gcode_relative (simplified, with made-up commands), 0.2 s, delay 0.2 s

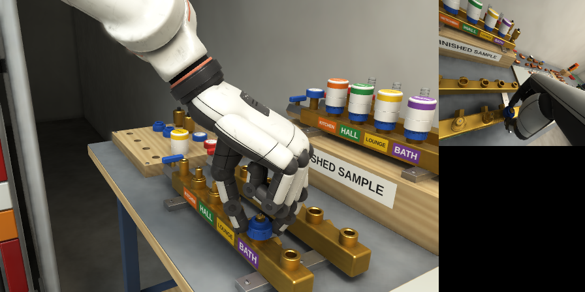R 492 -375 934, 0 1 -100, 64 -77 0, 13, tips 17 43 175, 23 91 177, 9 64 89, -14 61 80, -31 60 72. Base. Camera 153 -672 1202, 62 70 -34, 75 -66 2

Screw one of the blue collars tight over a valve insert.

G91 G1 X0.0 Y0.0 Z0.0 A0.0 B0.0 C0.0 S15.4
M100 (thumb) -3.6 -8.1 1.7
M100 (index) -0.8 7.2 1.8
